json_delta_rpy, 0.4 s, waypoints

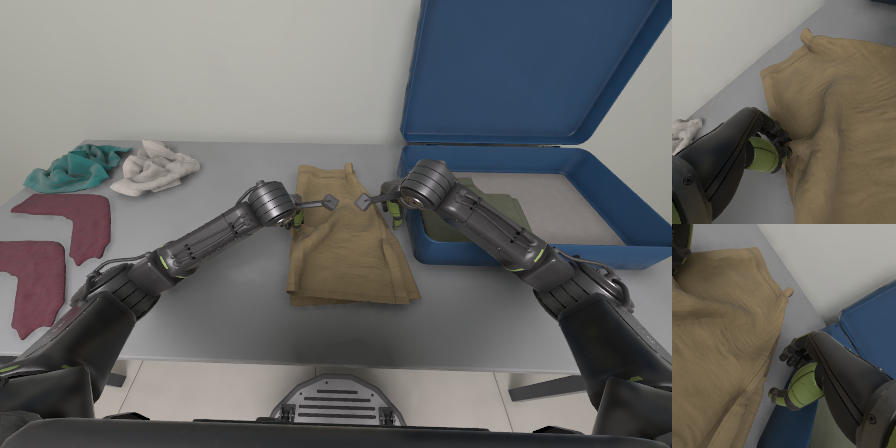R 510 -126 821, 4 -14 -99, 98 21 1, 45, tips 15 17 125, 21 77 125, 4 76 125, -13 77 122, -28 80 109. L 502 111 780, 1 -3 -100, -99 -11 -1, 0, tips 15 -44 122, 22 -59 126, 5 -57 125, -13 -52 122, -28 -53 109. Base. Head 1 50. Camera 99 2 1276, 64 2 -77, 3 -100 0

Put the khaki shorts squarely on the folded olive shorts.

{"right": {"position": {"x": -2.2, "y": 14.7, "z": -3.2}, "rotation": {"roll": 3.9, "pitch": 0.9, "yaw": -2.2}, "thumb": {"thumb_x": 0.2, "thumb_y": 0.1, "thumb_z": 0.0}, "index": {"index_x": 0.0, "index_y": 0.1, "index_z": 0.0}, "middle": {"middle_x": 0.0, "middle_y": 0.1, "middle_z": 0.0}, "ring": {"ring_x": 0.0, "ring_y": 0.2, "ring_z": 0.0}, "little": {"little_x": 0.1, "little_y": 0.0, "little_z": -0.7}}, "left": {"position": {"x": 0.0, "y": 0.2, "z": -0.9}, "rotation": {"roll": 0.0, "pitch": 0.1, "yaw": 0.0}, "thumb": {"thumb_x": 5.9, "thumb_y": -36.3, "thumb_z": -23.2}, "index": {"index_x": -2.3, "index_y": 25.6, "index_z": -12.7}, "middle": {"middle_x": 0.2, "middle_y": 11.2, "middle_z": -5.5}, "ring": {"ring_x": -0.3, "ring_y": 0.7, "ring_z": -0.4}, "little": {"little_x": 0.1, "little_y": 0.0, "little_z": 0.0}}, "base": {"forward": 0.0, "left": -0.1, "turn_left": 0.0}}
